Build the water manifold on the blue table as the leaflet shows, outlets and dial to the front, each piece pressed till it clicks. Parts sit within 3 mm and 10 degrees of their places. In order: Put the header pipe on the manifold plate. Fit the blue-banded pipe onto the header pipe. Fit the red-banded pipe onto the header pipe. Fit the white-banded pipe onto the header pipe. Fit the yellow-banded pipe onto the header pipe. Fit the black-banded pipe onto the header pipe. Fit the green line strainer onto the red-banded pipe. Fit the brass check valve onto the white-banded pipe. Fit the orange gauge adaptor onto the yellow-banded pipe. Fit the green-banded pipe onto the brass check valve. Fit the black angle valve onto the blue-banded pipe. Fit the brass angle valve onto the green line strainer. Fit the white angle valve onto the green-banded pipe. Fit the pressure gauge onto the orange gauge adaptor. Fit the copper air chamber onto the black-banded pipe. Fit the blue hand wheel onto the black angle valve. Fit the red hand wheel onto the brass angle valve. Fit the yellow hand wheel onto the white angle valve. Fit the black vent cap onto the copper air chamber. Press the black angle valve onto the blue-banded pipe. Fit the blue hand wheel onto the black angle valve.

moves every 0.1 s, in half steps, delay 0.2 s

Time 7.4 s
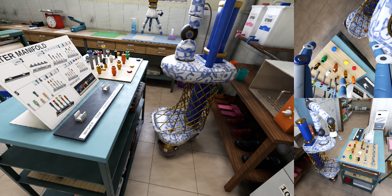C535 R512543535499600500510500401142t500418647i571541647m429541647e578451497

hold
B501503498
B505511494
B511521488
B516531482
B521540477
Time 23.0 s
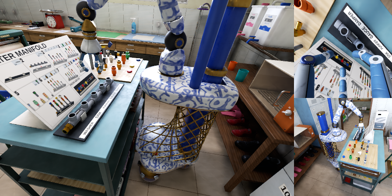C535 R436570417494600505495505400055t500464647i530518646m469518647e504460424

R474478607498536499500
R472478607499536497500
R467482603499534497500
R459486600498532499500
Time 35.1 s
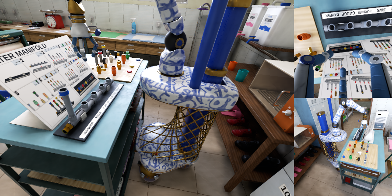C535 R427557420501600498427500432056t500464646i531518646m469518646e501462424

R489514607502498501500
R489514607502496501500
R489514607
R489514607502498501500
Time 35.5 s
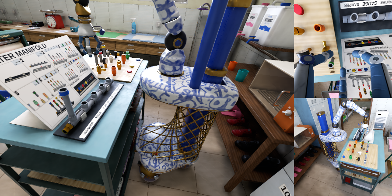C535 R425561444501600499429500430056t500464646i531518646m469518646e498463431

R486514608502496501500
R486514608
R486514608501498503500
R487516606501498503500
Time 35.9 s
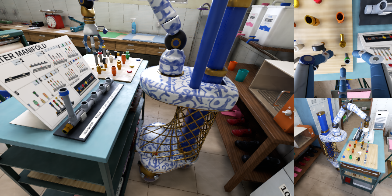C535 R422564467501600499431500428056t500464646i531518646m469518646e492467440

R487516606502498501500
R485516605502498501500e468542548
R485518605e469548550
R483520600501496503500
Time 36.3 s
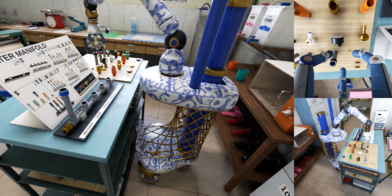C535 R419567491501600499432500427056t500464646i531518646m469518646e486474451

R481520587
R482520572
R483518553
R484514537
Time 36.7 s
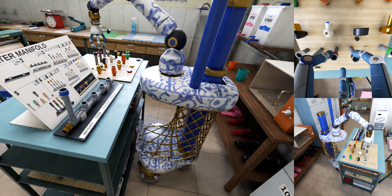C535 R416571511500600499433500425056t500464646i531518646m469518646e479486463

R489508519
hold
hold
hold
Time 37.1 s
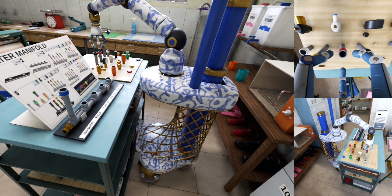C535 R413574518500600500433500425056t500464646i531518646m469518646e476495470

hold
R503514499t500504500i496498500m504498500
R504528499
R503532499t500504500i496498500m504498500
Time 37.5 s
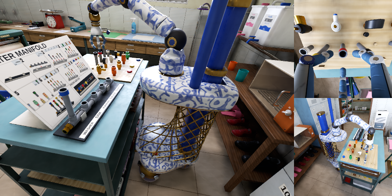C535 R413574518500600500433500425056t500464646i531518646m469518646e476495470

R502528501t500504500i496498500m504498500
R502520501i496498500m504498500
R500514500t500504500i496498500m504498500
Rt500504500i496498500m504498500
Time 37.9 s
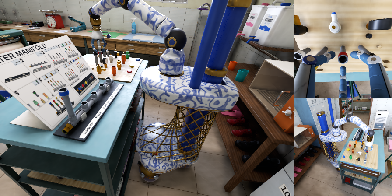C535 R414581518500600500433500426045t500469646i526515646m474515646e476496470

Ri496498500m504498500
Rt500504500i496498500m504498500
Ri496498500m504497500
Rt500504500i496498500m504497500
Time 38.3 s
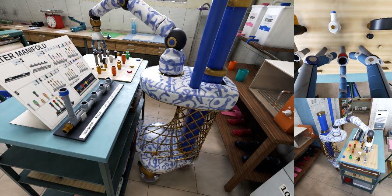C535 R413582518500600500433500425035t500474646i522512646m478513646e475497470

Rt500504500i496498500m504497500
Ri496498500m504498500
Rt500504501i496497500m504498500
Rt500503499i495497498m505497498
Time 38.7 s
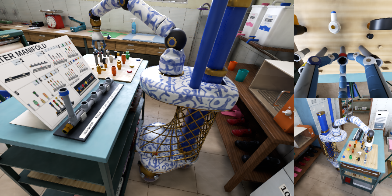C535 R413582518500600500433500425025t500479646i518510647m483510647e475497470

Rt500511495i485491492m515492492
Rt500518490i476486484m524486484
Rt500520489i474485482m526486482
R502500501t500519490m525486483
Rm524487484
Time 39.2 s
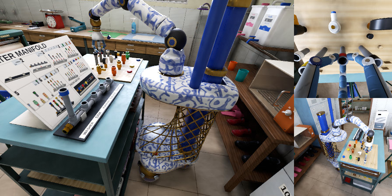C535 R413582518500600500433500426021t500481646i516509646m484509646e475497470

hold
R500500500
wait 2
R503472497
R506444489
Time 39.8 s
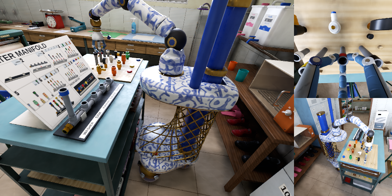C535 R414582518500600500433500426020t500481646i516509646m485508646e475497470

R521426467
R531426443
R534430423
R530440411
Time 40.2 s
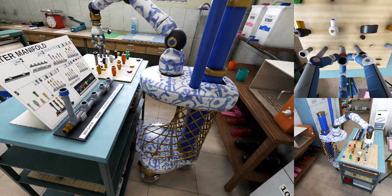C535 R417571513499600500433500426020t500481646i516509646m485508646e479489467

R519454402499502497500
R512464396
R510476391
R511484389e528466442
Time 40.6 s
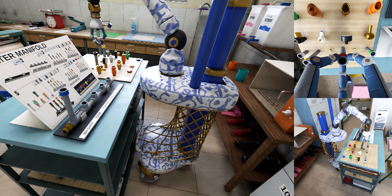C535 R422559494499600500433500426020t500481646i516509646m485508646e488473454

R513490390
R515496390500502500500
R514498392
R515496390
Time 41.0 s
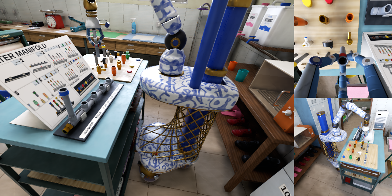C535 R424556470499600500432500426020t500481646i516509646m485508646e494465442

R515498390
R515498390499502497500
R514498392
R515498390m525488484
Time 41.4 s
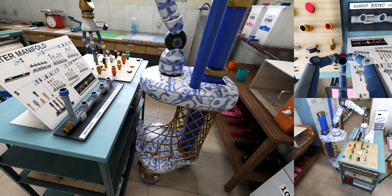C535 R428556446499600501432500427020t500481646i516509646m485508646e501461434

R515498390
R515498390
R515498390
R515498390500502500500
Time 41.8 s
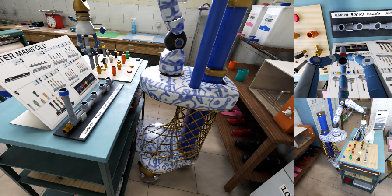C535 R431555422500600501431500428020t500481645i516509646m485509646e504459427

R514500392
R515500390
R514500392
R514504392
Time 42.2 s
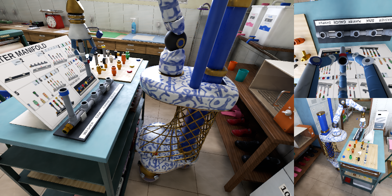C535 R434555398500600501430501428020t500481645i516509646m485509646e505460420

R512508396497502501500
R512512402
R510520421e490520458
R509528441
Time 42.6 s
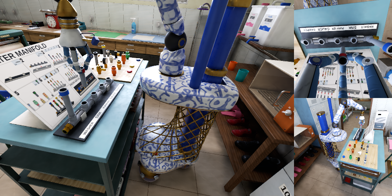C535 R437556374500600501430500429020t500481645i516509646m485509646e503463412

R506530466
R503528486
R499518496
hold
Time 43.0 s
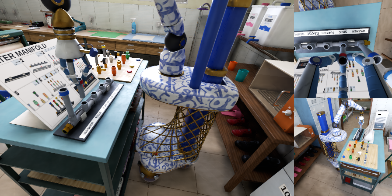C535 R438562363500600500430500429020t500481645i516509646m485509646e501467405

hold
hold
Rm524488485
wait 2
R499508502499500497500
R499518502497500497500
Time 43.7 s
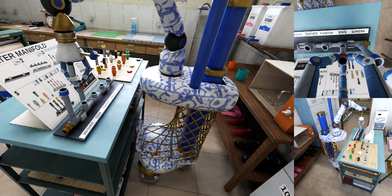C535 R438564363500600500430500429020t500481645i516509646m485509646e500467404

R497522501497500497500
R500520500
R500518500
R502516501
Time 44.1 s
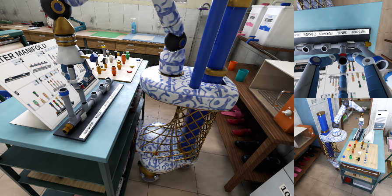C535 R438567363501600499430500429020t500481645i516509646m485509646e498468404

hold
R500502500
hold
hold
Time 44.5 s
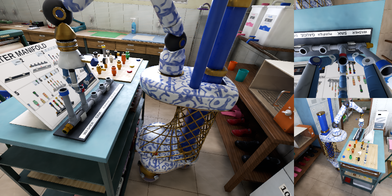C535 R438570363502600498430500429020t500481645i516509646m485509646e497469403

R500508500t500521488i471483478m527486482
R500516500t500523486i469482475m530485479
R500520500t500524486i468481475m530484478
R499520502
R499524502
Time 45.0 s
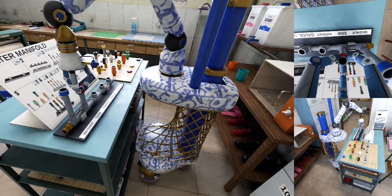C535 R438572363502600498430500429020t500481645i516509646m485509646e496470403

R500528500i469482476m531483477
R502528501
hold
hold
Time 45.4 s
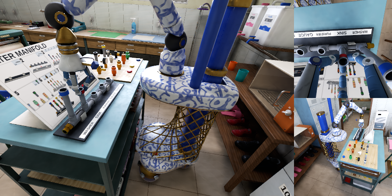C535 R438573363501600498430499429019t500482644i516510645m485508645e496470403

R500514500
R502504501
R502500501
R502496501
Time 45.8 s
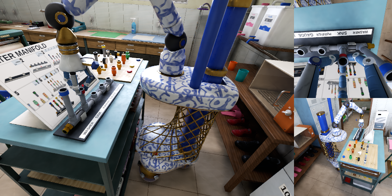C535 R438573363501600498430499429019t500482644i516509645m485507645e496470403

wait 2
Rt500518491i475485484m524487484
Rt500506497i491495496m509495496
Rt500499500i500501500m500500501
R502492501t500499500i501500500m499500500
R501472503t500499499i501500499m499500499
